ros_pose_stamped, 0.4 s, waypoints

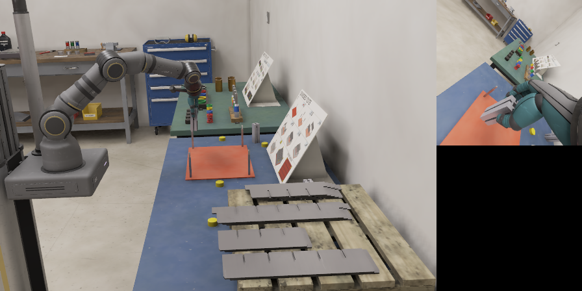R 511 319 971, -1 0 -100, 13 99 -1, 21, tips 13 22 104, 20 56 105, 6 56 105. Base. Camera 575 -1493 1444, 2 95 -32, 100 -3 -3
pose: {position: {x: 0.5115, y: 0.3188, z: 0.9714}, orientation: {x: -0.065, y: -0.998, z: 0.003, w: 0.003}}
gripper: {position: 0.0212}
thumb: {thumb_x: 0.0131, thumb_y: 0.0221, thumb_z: 0.1042}
index: {index_x: 0.0203, index_y: 0.0558, index_z: 0.1046}
middle: {middle_x: 0.0058, middle_y: 0.0559, middle_z: 0.1053}
base: {forward: 0.0000, left: 0.0000, turn_left: 0.000}

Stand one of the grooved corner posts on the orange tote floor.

pose: {position: {x: 0.4935, y: 0.4253, z: 0.9644}, orientation: {x: 0.001, y: -1.000, z: 0.000, w: 0.001}}
gripper: {position: 0.0067}
thumb: {thumb_x: 0.0140, thumb_y: 0.0346, thumb_z: 0.1010}
index: {index_x: 0.0195, index_y: 0.0499, index_z: 0.1031}
middle: {middle_x: 0.0054, middle_y: 0.0489, middle_z: 0.1030}
